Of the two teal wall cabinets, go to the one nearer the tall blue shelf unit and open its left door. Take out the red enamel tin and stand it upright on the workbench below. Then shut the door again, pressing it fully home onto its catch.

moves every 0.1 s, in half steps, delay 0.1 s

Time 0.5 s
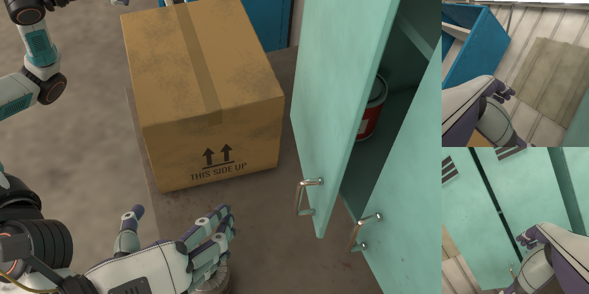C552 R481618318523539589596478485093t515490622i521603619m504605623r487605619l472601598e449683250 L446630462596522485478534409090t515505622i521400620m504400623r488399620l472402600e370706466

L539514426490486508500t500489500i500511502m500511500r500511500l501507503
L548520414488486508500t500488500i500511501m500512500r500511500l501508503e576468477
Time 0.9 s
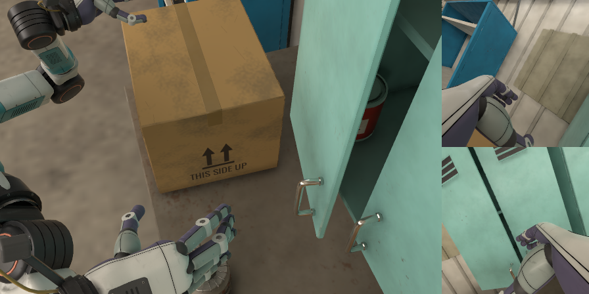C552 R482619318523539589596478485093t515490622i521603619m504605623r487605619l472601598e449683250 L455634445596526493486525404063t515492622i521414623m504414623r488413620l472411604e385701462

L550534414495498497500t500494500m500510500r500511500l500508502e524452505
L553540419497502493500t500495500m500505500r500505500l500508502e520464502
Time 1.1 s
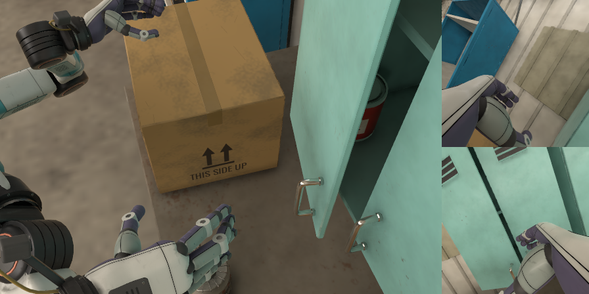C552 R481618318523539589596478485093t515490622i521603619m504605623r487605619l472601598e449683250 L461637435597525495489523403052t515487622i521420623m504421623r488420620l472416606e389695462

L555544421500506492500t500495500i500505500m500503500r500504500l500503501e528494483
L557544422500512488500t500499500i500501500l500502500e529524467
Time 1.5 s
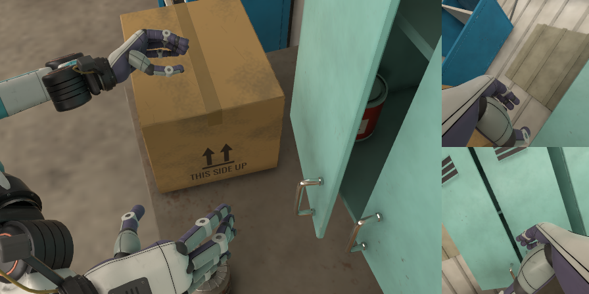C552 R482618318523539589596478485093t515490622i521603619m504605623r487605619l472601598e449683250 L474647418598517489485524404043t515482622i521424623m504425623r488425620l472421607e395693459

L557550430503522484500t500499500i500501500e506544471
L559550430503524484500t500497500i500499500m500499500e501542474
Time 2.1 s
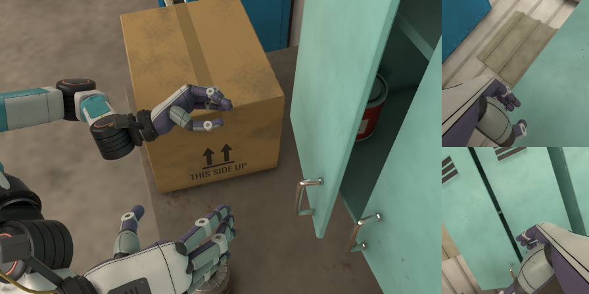C552 R481618318523539589596478485093t515490622i521603619m504605623r487605619l472601598e449683250 L493663394592503462463529412030t516473621i521429623m504428622r488425620l472423607e398706449

L553526450498532508500l500501500e515484495
L550518455499530514500l500499500e522470500
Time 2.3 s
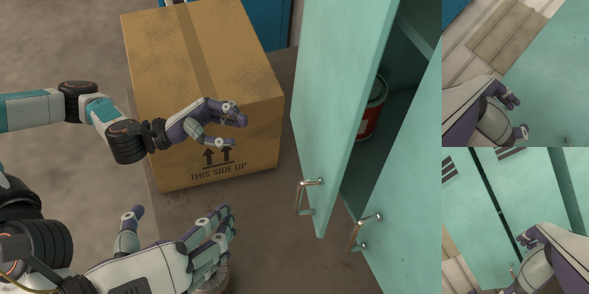C552 R481618318523539589596478485093t515490622i521603619m504605623r487605619l472601598e449683250 L500666387587504451452528417037t515478622i521426623m504426623r488425620l473425608e399706448

L547512461500530520500e526454503
L544508464501528525500e527442506
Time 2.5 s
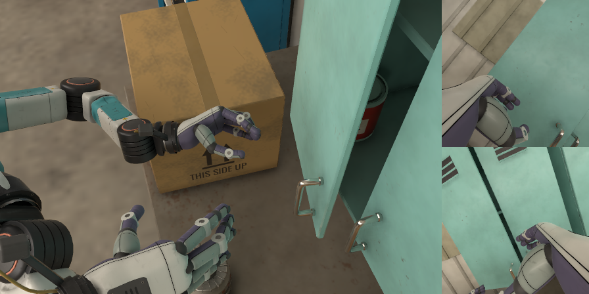C552 R481618318523539589596478485093t515490622i521603619m504605623r487605619l472601598e449683250 L505669382580509441441524423037t515478622i521426623m504426623r488425620l473425608e401703447

L542502466503524525500e532428504
L540500465505522527500e531410508
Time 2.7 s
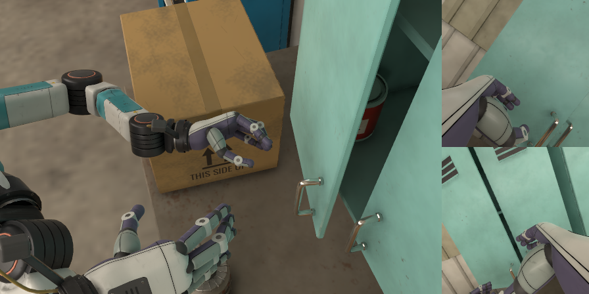C552 R481618318523539589596478485093t515490622i521603619m504605623r487605619l472601598e449683250 L509670377573516434432519429037t515478622i521426623m504426623r488425620l473424607e404697448

L540500465509522528500e534382505
L539500461510520529500e534360495
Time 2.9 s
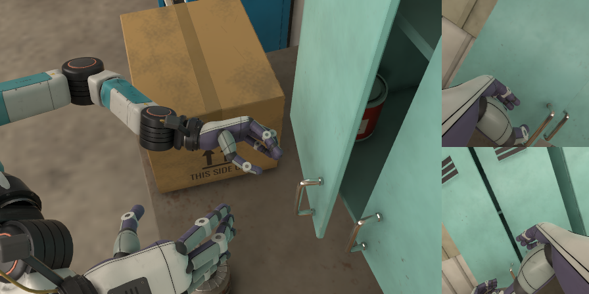C552 R481618318523539589596478485093t515490622i521603619m504605623r487605619l472601598e449683250 L514671373565524428424513436037t515478622i521426623m504426623r488425620l473424607e408688448

L538500463509514526500e533374476
L536502464510512522500
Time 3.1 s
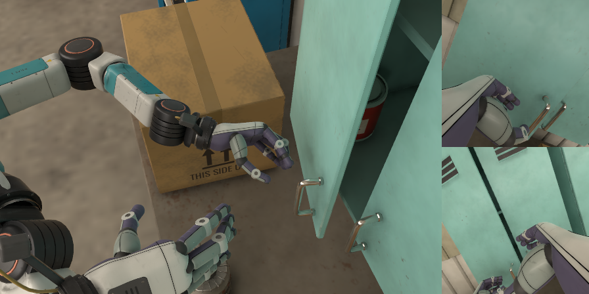C552 R481618318523539589596478485093t515490622i521603619m504605623r487605619l472601598e449683250 L518671369557533425419507442037t515478622i521426623m504426623r488425620l473424607e412674447

L529504469509508518500
L519502477506504511500
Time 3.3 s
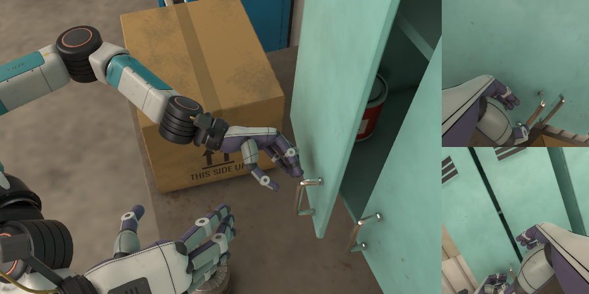C552 R481618318523539589596478485093t515490622i521603619m504605623r487605619l472601598e449683250 L522672365551540424416502445037t515478622i521426623m504426623r488425620l473424607e415664443

L509502486503502505500
hold
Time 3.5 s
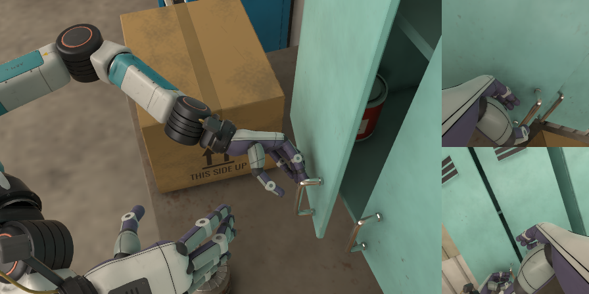C552 R482618318523539589596478485093t515490622i521603619m504605623r487605619l472601598e449683250 L523673363548543424416500447037t515478622i521426623m504426623r488425620l473424607e417660440

hold
hold
hold
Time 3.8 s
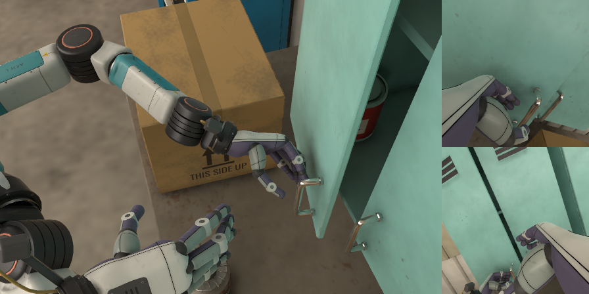C552 R481618318523539589596478485093t515490622i521603619m504605623r487605619l472601598e449683250 L523673362548543424415500447037t515478622i521426623m504426623r488425620l473424607e418660439

L503500496
L504502493t500498500i500506500m500502500r500503500l500502500
L508506483t500494500i500509500m500505500r500506500l500505500
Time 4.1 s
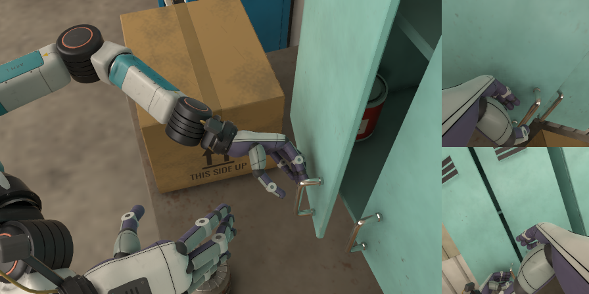C552 R481618318523539589596478485093t515490622i521603619m504605623r487605619l472601598e449683250 L524673362548543424415500447037t515478622i521426623m504426623r488425620l473424607e418660439

L511508478i500510499l500504500
L513510476t500495500i500509499m500505500r500506500l500506500e513500476
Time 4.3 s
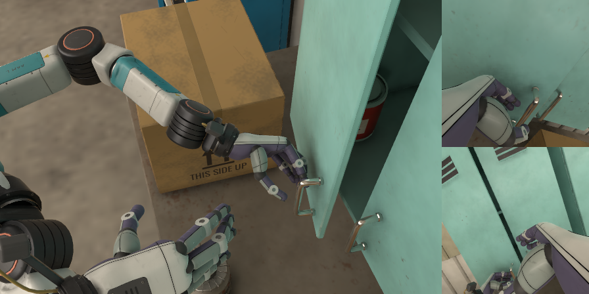C552 R481618318523539589596478485093t515490622i521603619m504605623r487605619l472601598e449683250 L524674360548543424415500447033t515477622i521431624m504427623r488428620l473426608e419660437

L513508478t500495500i500507499m500505500r500506500l500507500
L508506483t500496500i500504499m500505500r500506500
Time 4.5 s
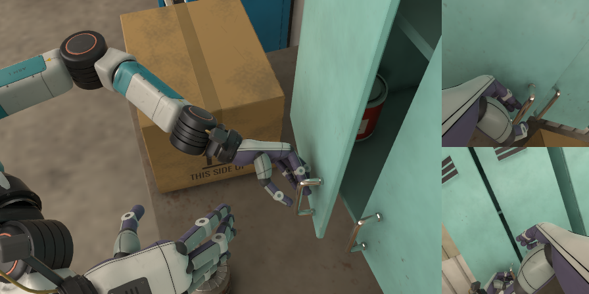C552 R481618318523539589596478485093t515490622i521603619m504605623r487605619l472601598e449683250 L526675358548543424415500447024t515473622i521437623m504431623r488431620l473429608e420661435

L504504489t500495500i500503500m500505500r500506500l500505500
Lt500495500i500504499m500505500r500506500l500504500
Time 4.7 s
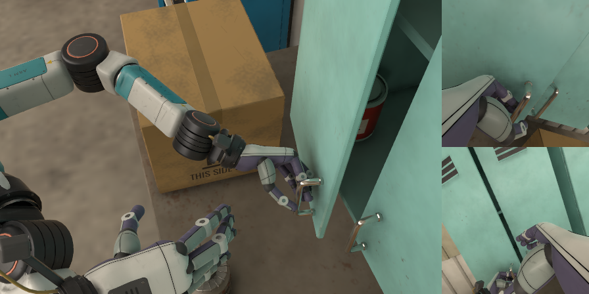C552 R481618318523539589596478485093t515490622i521603619m504605623r487605619l472601598e449683250 L527676356548543424415500447018t515470622i521440622m504434623r488435620l473434608e421661433

Lt499495500i500505499m500505500r500506500l500504500
L498500500t499495500m500505500r500506500l500503500
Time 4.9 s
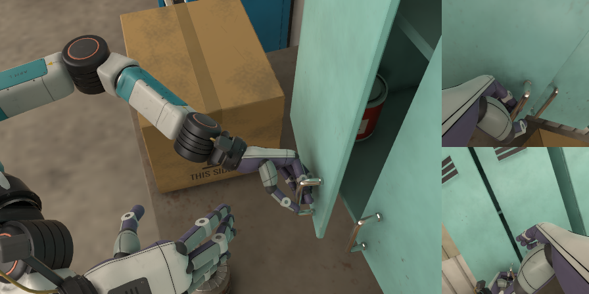C552 R481618318523539589596478485093t515490622i521603619m504605623r487605619l472601598e449683250 L528676355548543424416500447014t516468622i521442622m504437623r488439620l473436608e422661432

Lt500495500i500503499m500505500r500506500l500503500
Lt500495500i500504499m500505500r500506500l500503500
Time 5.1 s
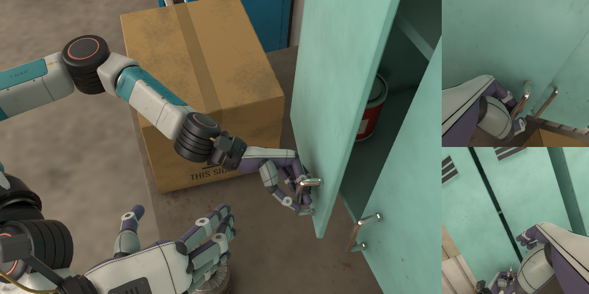C552 R481618318523539589596478485093t515490622i521603619m504605623r487605619l472601598e449683250 L527676355548543424416500447008t515465622i521445621m504440623r488442620l473439608e422661432

Lt500495500m500505500l500503500
Lt500500499m500505500r500502499l500504500
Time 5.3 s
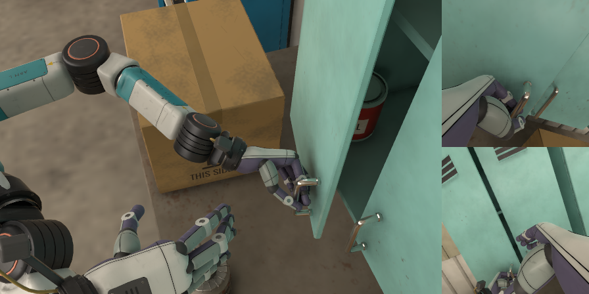C552 R481618318523539589596478485093t515490622i521603619m504605623r487605619l472601598e449683250 L527676355548543424415500447003t515462622i521447621m504443623r487445620l472440608e422661432

Lt500498499i500499500m500501500r500503499l500504500
L498498500t502483493i499506498m500503498r501505498l500507499
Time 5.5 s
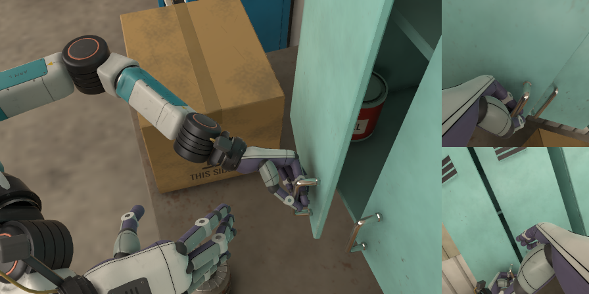C552 R481618318523539589596478485093t515490622i521603619m504605623r487605619l472601598e449683250 L527676355548543424415500447000t515462623i521448620m504446623r487446620l472442608e422661432

L487498502500504500500t504469484i499514494m500506496r501505498
L473498505500508500500t506461475i498520490m501510494r501507497
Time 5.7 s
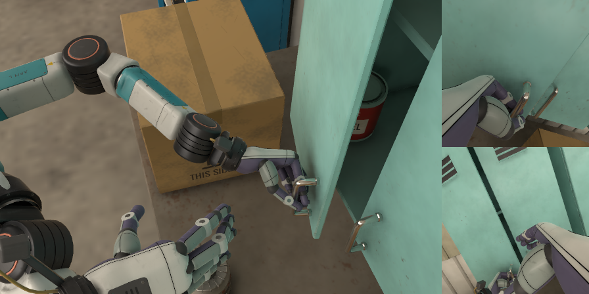C552 R481618318523539589596478485093t515490622i521603619m504605623r487605619l472601598e449683250 L527676355548543424415500447000t515461622i521448620m504446623r487447620l472445607e422661432

L450498514500516502500t507465477m501507496
L430500523500524502500t507465477
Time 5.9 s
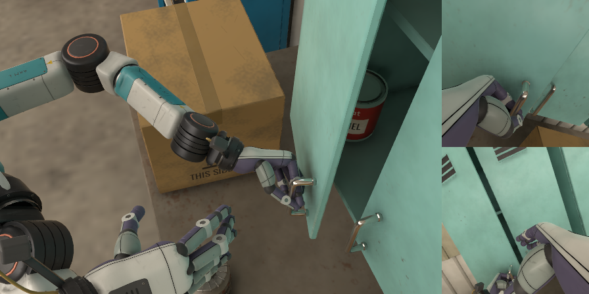C552 R482618317523539589596478485093t515490622i521603619m504605623r487605619l472601598e449683250 L525676355546543423414501449000t514457621i518449620m504450620r487446620l472449606e421661434

L414500533500530500500m500506497
L404498542502532502500t507465477l500501500
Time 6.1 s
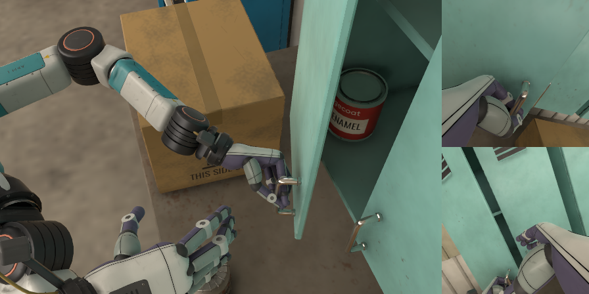C552 R482618317523539589596478485093t515490622i521603619m504605623r487605619l472601598e449683250 L517676355539544419410500457000t515457620i521450620m505450620r487446620l472449606e417661441

L404500552502534502500m500507497
L407502557504538501500
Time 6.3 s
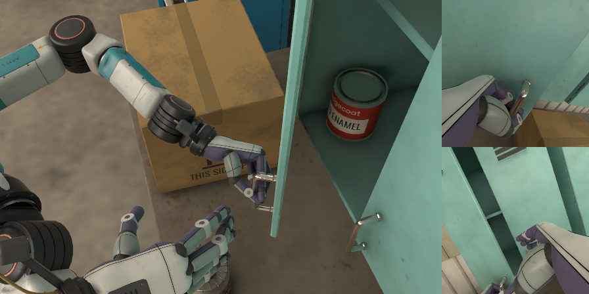C552 R481618317523539589596478485093t515490622i521603619m504605623r487605619l472601598e449683250 L506676359529544415405501468000t514457620i521450620m505451620r487446620l472449606e411658449

L437500548500526502500t506464477
L478496530i498519490
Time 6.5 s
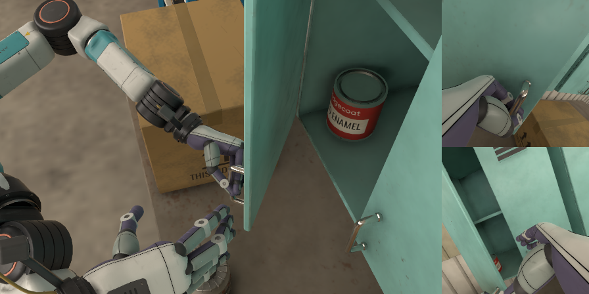C552 R481618318523539589596478485093t515490622i521603619m504605623r487605619l472601598e449683250 L495676363516545412402501482000t515456620i521450620m505451620r487446620l472450606e403649456

hold
hold
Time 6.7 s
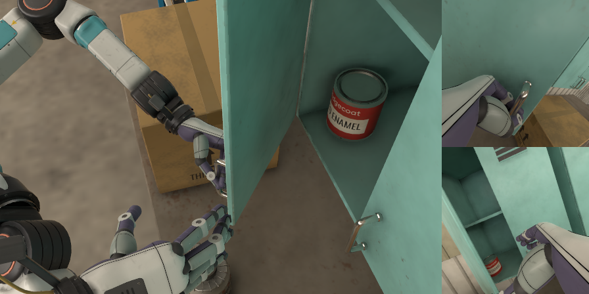C552 R480618317523539589596478485093t515490622i521603619m504605623r487605619l472601598e449683250 L491676366513544411401500486000t514457621i521450619m506451620r487447620l472450606e400643457

Lt507463476
hold
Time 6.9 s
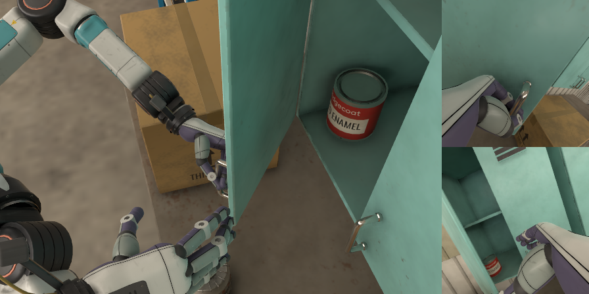C552 R481618317523539589596478485093t515490622i521603619m504605623r487605619l472601598e449683250 L492676366512544411401500486000t514457621i521451619m506451620r487447620l472450606e399643457

L502498513e494460489
L498500508e494464491
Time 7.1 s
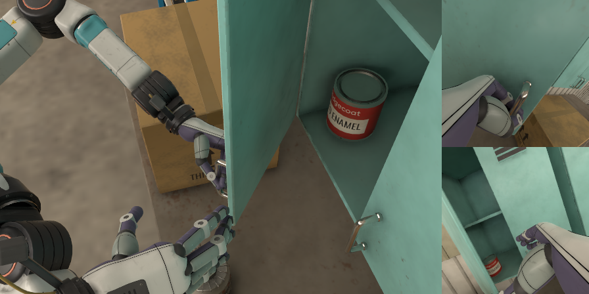C552 R481618317523539589596478485093t515490622i521603619m504605623r487605619l472601598e449683250 L492676366512544411401500486000t514457621i521451619m506451620r487447620l472450606e400643457

L493500507500500500500e491494506
L483500513500502500500r502508497e485504515
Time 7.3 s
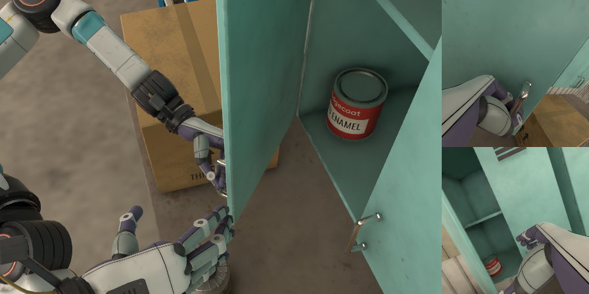C552 R481618317523539589596478485093t515490622i521603619m504605623r487605619l472601598e449683250 L491676366513545411401500486000t514457621i521451619m506451620r487447620l472450606e399638455

L475500521500504500500e479512522
L470500527500506502500t506464476e474540536
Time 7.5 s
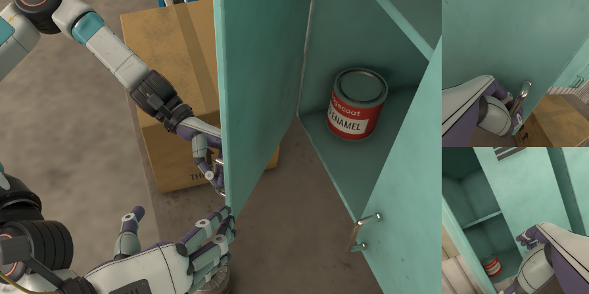C552 R482618318523539589596478485093t515490622i521603619m504605623r487605619l472601598e449683250 L490676367512544411401501487000t514457621i521450620m506451621r487446620l472450606e398640457

L467500530502508502500m499507496e468562545
L462500537500510502500e464578546
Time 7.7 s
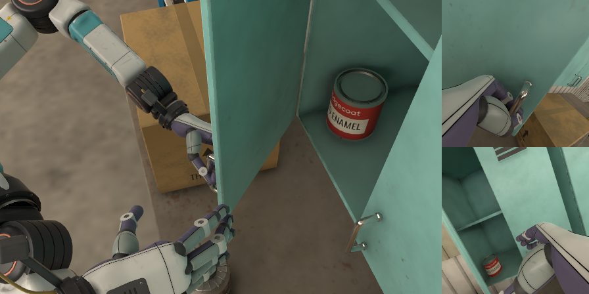C552 R481618317523539589596478485093t515490622i521603619m504605623r487605619l472601598e449683250 L487676369510544411401501489000t514456621i521450620m506451621r488446620l472450606e395643460

L458500545500510500500r501509496e458584545
L456500554500512500500t507465477e453588541
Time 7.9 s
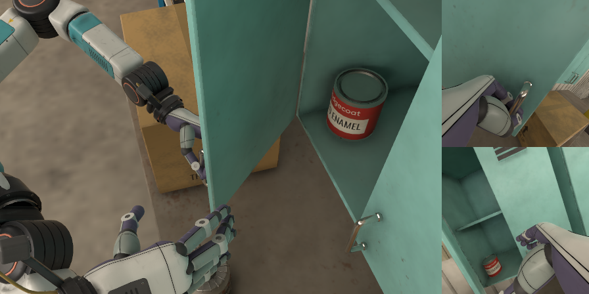C552 R481618318523539589596478485093t515490622i521603619m504605623r487605619l472601598e449683250 L483676372507544411400500492000t513456620i521450620m503451620r488446620l472450606e391650465

L455500562500516502500e450584537
L455500570500518502500m502506497
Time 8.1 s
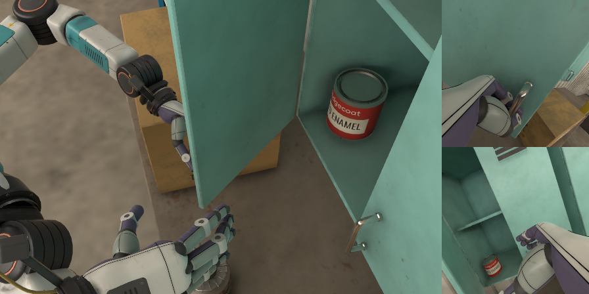C552 R481618318523539589596478485093t515490622i521603619m504605623r487605619l472601598e449683250 L477676378503545411400501497000t513456620i521450620m503451620r488447620l472450606e386659470

L458500577500520502500
L463500582500522500500
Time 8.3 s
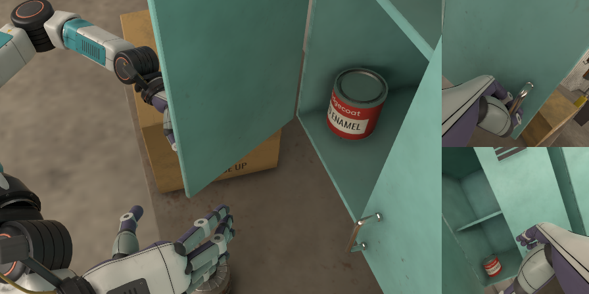C552 R481618318523539589596478485093t515490622i521603619m504605623r487605619l472601598e449683250 L472676385497545411400500503000t513455620i521450620m503451620r488447620l472450606e381667473

L469500583500524500500m501507496
L475500581500524502500
